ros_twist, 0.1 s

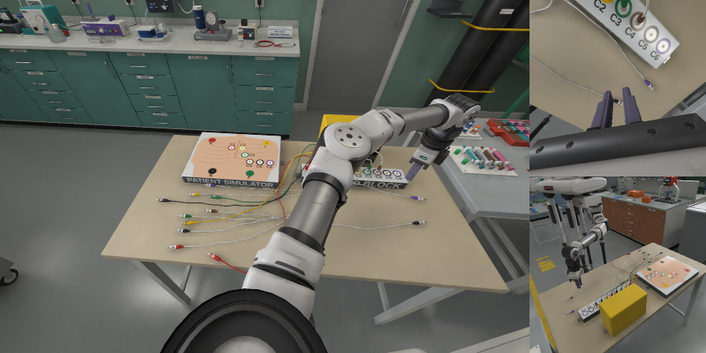R 603 -578 974, -1 0 -100, 54 -84 0, 17. Base. Camera 247 -18 1475, 66 -15 -74, -22 -98 0

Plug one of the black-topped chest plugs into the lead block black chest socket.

twist: {linear: {x: -0.115, y: 0.026, z: -0.026}, angular: {x: -0.65, y: 0.76, z: 0.80}}
gripper: {position: 0.017}
cmd_vel: {linear: {x: 0.000, y: 0.000}, angular: {z: 0.00}}
